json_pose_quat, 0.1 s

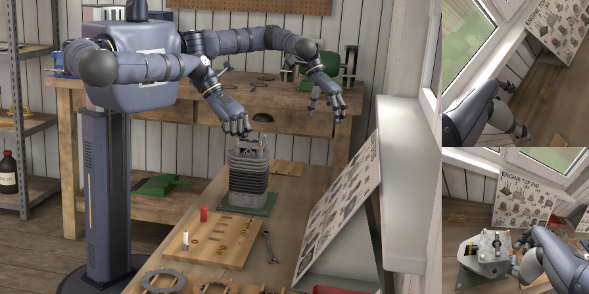R 493 -30 191, 1 22 -97, 100 -7 0, 4, tips 18 32 106, 18 59 108, 6 44 67, -10 42 60, -22 40 55. L 555 331 208, -1 0 -100, -100 4 1, 94, tips 15 8 124, 24 -101 125, 6 -101 125, -10 -41 66, -21 -39 60. Base. Camera 1395 -1182 608, -61 74 -29, 76 65 4
{"right": {"position": [0.493, -0.030, 0.191], "rotation": [0.078, -0.728, -0.676, -0.081], "gripper": 0.004, "thumb": [0.018, 0.032, 0.106], "index": [0.018, 0.059, 0.108], "middle": [0.006, 0.044, 0.067], "ring": [-0.010, 0.042, 0.060], "little": [-0.022, 0.040, 0.055]}, "left": {"position": [0.555, 0.331, 0.208], "rotation": [0.004, 0.693, -0.721, -0.001], "gripper": 0.094, "thumb": [0.015, 0.008, 0.124], "index": [0.024, -0.101, 0.125], "middle": [0.006, -0.101, 0.125], "ring": [-0.010, -0.041, 0.066], "little": [-0.021, -0.039, 0.060]}, "base": [0.000, 0.000, 0.000]}

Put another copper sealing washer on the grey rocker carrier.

{"right": {"position": [0.493, -0.030, 0.183], "rotation": [0.074, -0.727, -0.677, -0.084], "gripper": 0.002, "thumb": [0.018, 0.033, 0.105], "index": [0.019, 0.057, 0.107], "little": [-0.021, 0.040, 0.055]}, "left": {"thumb": [0.015, 0.007, 0.124], "little": [-0.021, -0.039, 0.059]}}
